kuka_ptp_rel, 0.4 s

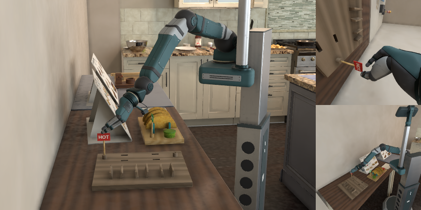R joints -72 65 73 -19 -65, 324 729 135, 69 37 -62, -47 88 0, 10, tips 15 29 125, 15 65 126, 7 43 74. Torso joints 807. Base. Camera -438 1972 597, 39 -89 -25, -92 -40 -1

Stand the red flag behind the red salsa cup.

PTP_REL {A1 0.02, A2 3.05, A3 -1.95, A4 -1.10, A5 -0.01}
GRIP(10.0)
